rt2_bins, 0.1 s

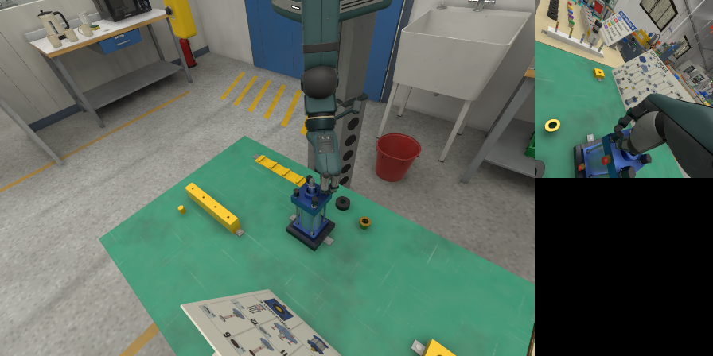R 320 505 183, 0 0 -100, 48 88 0, 0, tips 7 37 125, 23 55 126, 6 45 71. Base. Camera 581 817 645, -24 -65 -72, -89 45 -11

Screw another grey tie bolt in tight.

0 128 128 128 128 128 128 255 130 128 127 128 128 128 128 128 128 128 128 128
